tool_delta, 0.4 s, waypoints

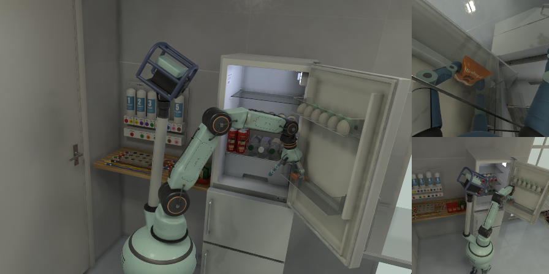R 470 595 1340, 30 95 8, -36 4 93, 95, tips 0 -46 147, 97 56 127, -7 4 147. Base. Camera 925, 2 31 95, 100 -7 0

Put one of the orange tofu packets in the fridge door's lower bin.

R500502505500501499513t500483499i500500499m497502500 B500500500
